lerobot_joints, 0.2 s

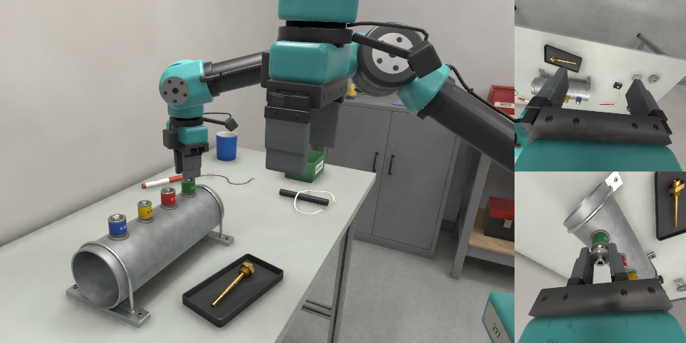R joints -7 54 55 -21 75 -36, 796 -244 1003, 0 0 -100, -75 66 0, 26. L joints -31 18 100 -18 73 24, 519 108 1188, 0 0 -100, 23 97 0, 94. Camera 488 500 1305, 19 -92 -35, -98 -22 4
{"right_j1.pos": -7.1, "right_j2.pos": 54.1, "right_j3.pos": 54.8, "right_j4.pos": -20.7, "right_j5.pos": 74.8, "right_j6.pos": -35.6, "right_grip.pos": 28, "left_j1.pos": -31.0, "left_j2.pos": 18.3, "left_j3.pos": 100.0, "left_j4.pos": -17.8, "left_j5.pos": 73.1, "left_j6.pos": 24.4, "left_grip.pos": 100}

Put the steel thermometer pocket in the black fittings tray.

{"right_j1.pos": -7.2, "right_j2.pos": 54.0, "right_j3.pos": 54.7, "right_j4.pos": -20.7, "right_j5.pos": 75.0, "right_j6.pos": -62.1, "right_grip.pos": 22, "left_j1.pos": -31.0, "left_j2.pos": 18.3, "left_j3.pos": 100.0, "left_j4.pos": -17.8, "left_j5.pos": 73.1, "left_j6.pos": 24.4, "left_grip.pos": 100}
